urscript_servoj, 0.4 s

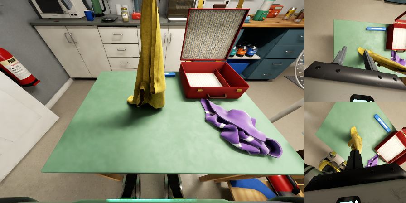R joints 138 6 -100 60 -46 100 1, 426 11 411, 10 14 -98, 83 -56 0, 2. L joints 140 41 -107 88 -67 87 35, 490 198 374, 41 -10 -91, -19 -98 2, 50. Torso joints 331. Base. Head 0 49. Camera 118 0 401, 66 0 -75, 0 -100 0
servoj([2.4139, 0.1097, -1.7455, 1.0456, -0.7982, 1.7437, 0.0204]) # right
rq_move(250) # right
servoj([2.4380, 0.7171, -1.8670, 1.5299, -1.1758, 1.5204, 0.6025]) # left
rq_move(138) # left
set_torso([0.331])
set_base([0.000, 0.000, 0.0000])
set_head([-0.0012, 0.8486])

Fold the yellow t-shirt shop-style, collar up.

servoj([2.4648, 0.0925, -1.7940, 1.0285, -0.7842, 1.7510, 0.2888]) # right
rq_move(255) # right
servoj([2.4201, 0.8484, -1.8399, 1.6388, -1.1926, 1.4630, 0.4670]) # left
set_base([0.000, 0.000, 0.0003])
